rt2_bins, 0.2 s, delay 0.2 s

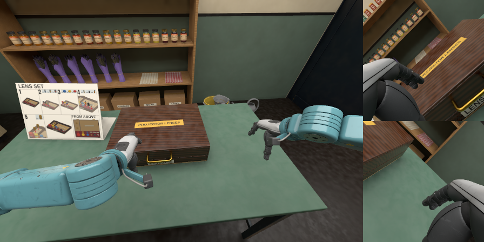R 437 -324 183, 0 0 -100, 100 0 0, 96, tips 15 -12 123, 21 101 126, 4 107 126. L 405 119 197, 26 0 -97, -97 0 -26, 96, tips 15 12 123, 21 -104 125, 4 -106 125. Base. Head -5 42. Camera 131 -7 595, 74 -6 -67, -9 -100 0

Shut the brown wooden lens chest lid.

0 128 128 128 128 128 128 0 128 128 128 128 128 128 128 128 128 127 130 131 128 134 128 0 128 128 128 128 128 128 128 128 128 128 128 128 128 128
